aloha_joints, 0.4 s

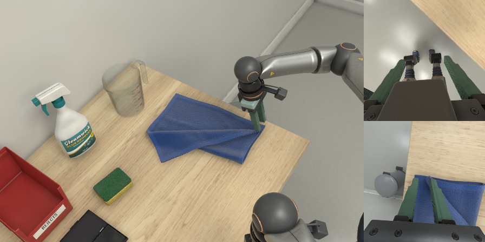R joints -20 77 29 107 -96 113 -128, 280 -486 47, -20 3 -98, 64 76 -11, 24. L joints 112 4 -94 81 -68 91 -103, 409 -43 171, 0 0 -100, 0 -100 0, 80. Torso joints 350. Camera 542 201 963, -3 -63 -77, -98 16 -9
[1.950, 0.061, -1.635, 1.406, -1.191, 1.594, -1.804, 1.00, -0.346, 1.336, 0.510, 1.859, -1.674, 1.970, -2.238, 0.29, 0.350]

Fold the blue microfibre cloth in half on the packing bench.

[1.949, 0.061, -1.636, 1.405, -1.191, 1.594, -1.805, 1.00, -0.292, 1.457, 0.454, 1.812, -1.562, 1.931, -2.156, 0.29, 0.350]
